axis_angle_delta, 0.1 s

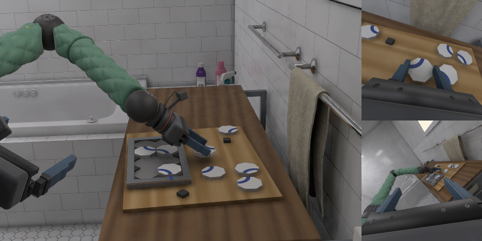R 629 -49 1151, 8 99 -10, 91 -11 -41, 110. L 780 528 896, 75 24 -62, 30 -95 0, 59. Base. Camera 970 -573 1404, -21 91 -36, 98 21 -4

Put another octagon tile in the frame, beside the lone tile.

right position: 0.0 0.0 0.0; rotation: 0.58 -0.80 -0.16 0.1
left position: -2.8 -2.7 1.9; rotation: 0.11 -0.78 0.61 0.2; gripper: 5.1
base: 0.0 0.0 0.0
